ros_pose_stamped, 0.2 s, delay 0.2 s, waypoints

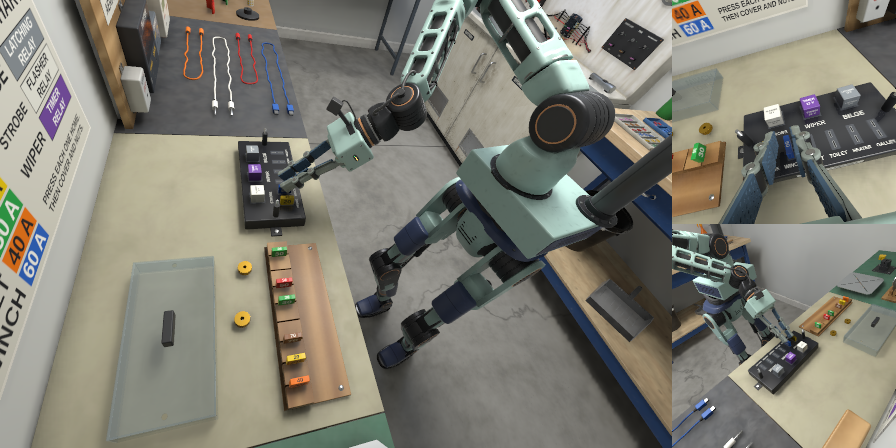R 521 -174 956, 73 -12 -67, -16 -99 0, 22. Base. Camera 722 289 1445, -40 -50 -77, -90 38 21
pose: {position: {x: 0.5208, y: -0.1742, z: 0.9562}, orientation: {x: 0.910, y: -0.074, z: 0.406, w: 0.035}}
gripper: {position: 0.0216}
base: {forward: 0.0000, left: 0.0000, turn_left: 0.000}

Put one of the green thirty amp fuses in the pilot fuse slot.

pose: {position: {x: 0.5360, y: -0.1013, z: 0.9887}, orientation: {x: 0.908, y: -0.072, z: 0.411, w: 0.037}}
base: {forward: 0.0002, left: 0.0000, turn_left: 0.000}
